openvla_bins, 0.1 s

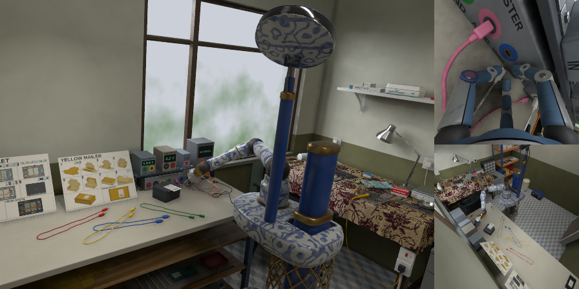R -195 236 2101, -49 40 77, 58 -51 63, 20, tips 0 -18 147, 16 10 146, -15 9 146. Base. Camera 818, 9 -96 -26

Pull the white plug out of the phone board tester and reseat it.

128 130 129 128 128 128 40 128 128 128 128 128 128 128 128 128 128 128 128
